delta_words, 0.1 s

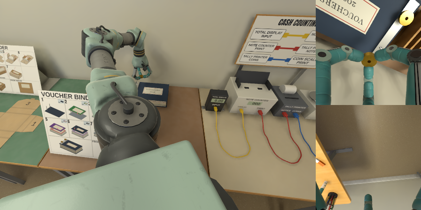R 436 444 -679, 0 100 0, 71 0 70, 142, tips 0 -101 134, 88 51 134, -88 50 134. L -100 524 714, 0 100 0, -61 0 -79, 20, tips 0 20 132, 15 -8 132, -15 -8 132. Base. Head 72 47. Camera 643, 0 74 68, 100 0 0

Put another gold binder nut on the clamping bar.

R right 0i499499500m500500500 L left 32 down 23 away 1 ccw 16 close 15t500497498i495502497m504502498 B500500500 E499500
